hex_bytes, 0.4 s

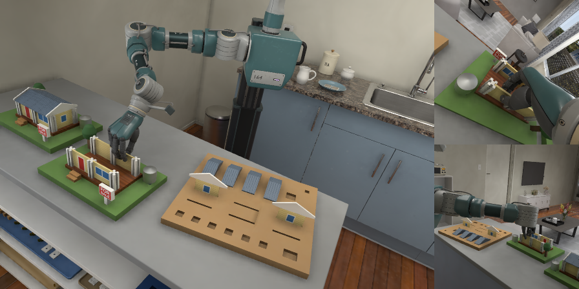R -204 591 814, -6 100 -5, -48 -7 -88, 3, tips 15 37 124, 24 55 126, 7 55 126, -10 41 62, -22 39 56. Base. Camera 1538, 8 53 85, 99 -15 0

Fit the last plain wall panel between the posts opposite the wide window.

800800800800800800DF37FC7BF80380184C80180184D802800800800800800800800800800
